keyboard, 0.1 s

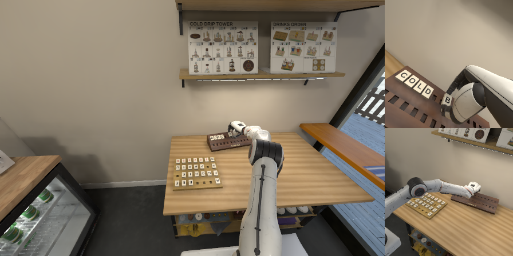R 330 690 916, -10 90 42, -21 -43 88, 18, tips 21 39 176, 22 94 178, 9 64 89, -14 61 79, -31 59 72. Base. Camera 805, 0 57 82, 100 0 0

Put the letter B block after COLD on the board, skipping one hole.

> x15
